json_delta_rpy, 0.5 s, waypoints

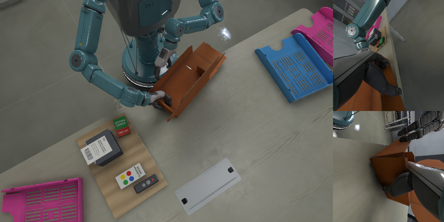R 597 -233 769, 56 16 -81, -27 96 0, 3, tips 16 40 123, 19 58 124, 4 58 125. L 446 -140 818, 17 6 -98, -35 94 0, 76, tips 15 -1 124, 21 -93 125, 4 -92 125. Base. Camera 902 -425 1744, -28 18 -94, 55 84 0

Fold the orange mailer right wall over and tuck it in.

{"right": {"position": {"x": -0.1, "y": -0.4, "z": -15.8}, "rotation": {"roll": 0.2, "pitch": -0.7, "yaw": 0.4}, "grip": 0.00, "thumb": {"thumb_x": 3.3, "thumb_y": 25.7, "thumb_z": -12.4}, "index": {"index_x": 0.3, "index_y": -12.9, "index_z": -4.9}, "middle": {"middle_x": 0.7, "middle_y": -9.1, "middle_z": -3.9}}, "left": {"position": {"x": 8.9, "y": 2.7, "z": -5.5}, "rotation": {"roll": 0.0, "pitch": 0.2, "yaw": 0.1}, "thumb": {"thumb_x": -0.3, "thumb_y": 0.7, "thumb_z": 0.1}, "index": {"index_x": 0.0, "index_y": 0.2, "index_z": -0.2}, "middle": {"middle_x": -0.3, "middle_y": 0.5, "middle_z": 0.0}}}
